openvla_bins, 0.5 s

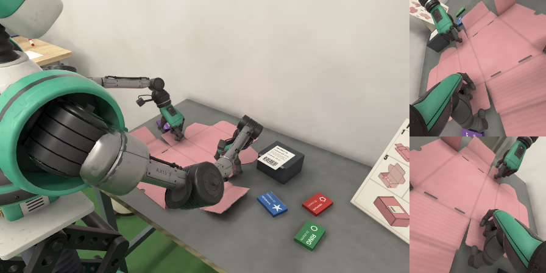R 85 124 1083, 12 90 42, -61 -27 74, 32, tips 16 14 108, 16 78 107, 6 43 74, -10 40 66, -21 39 60. L -142 3 1261, -15 76 64, -80 -47 37, 32, tips 17 -14 108, 16 -79 108, 6 -44 74, -10 -40 66, -22 -39 59. Base. Camera 1510, 0 -83 -56

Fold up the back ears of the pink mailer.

113 105 129 117 133 120 44 128 129 127 128 128 128 128 128 128 128 128 128 128 128 128 143 120 106 136 122 137 46 128 127 127 128 128 128 128 128 128 128 128 128 128 128 128 128 128 128
